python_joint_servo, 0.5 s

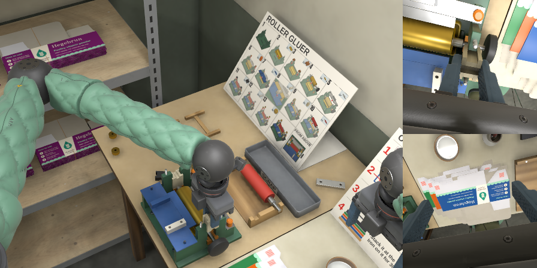R joints 98 28 -85 100 -82 97 -107, 752 2 303, 0 0 -100, 0 -100 0, 110. L joints 79 67 -82 131 85 -91 64, 575 297 133, 0 0 -100, 0 -100 0, 24. Torso joints 629. Base. Camera 226 -247 1103, 35 59 -73, 87 -49 1
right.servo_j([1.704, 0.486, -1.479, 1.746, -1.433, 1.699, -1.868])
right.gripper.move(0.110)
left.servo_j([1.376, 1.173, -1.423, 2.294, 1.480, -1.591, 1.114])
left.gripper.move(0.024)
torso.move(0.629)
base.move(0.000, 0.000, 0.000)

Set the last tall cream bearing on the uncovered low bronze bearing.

right.servo_j([1.706, 0.486, -1.477, 1.746, -1.432, 1.701, -1.867])
left.servo_j([1.341, 1.170, -1.474, 2.285, 1.416, -1.537, 1.113])
left.gripper.move(0.000)
torso.move(0.627)
